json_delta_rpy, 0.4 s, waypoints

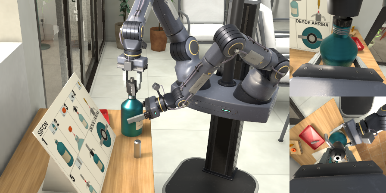R 440 -269 217, 0 0 -100, -9 100 0, 45. L 442 -274 83, 47 -80 -37, -87 -50 0, 89. Base. Camera 1546 359 773, -80 -41 -43, -47 88 3

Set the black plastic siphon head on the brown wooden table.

{"right": {"position": {"x": 46.0, "y": 28.9, "z": 20.6}, "rotation": {"roll": 0.1, "pitch": 0.0, "yaw": -22.1}, "grip": 0.31}, "left": {"position": {"x": 0.2, "y": 0.4, "z": -3.0}, "rotation": {"roll": 0.1, "pitch": -0.1, "yaw": 0.0}, "grip": 0.71}, "base": {"forward": 0.0, "left": -0.1, "turn_left": 0.0}}
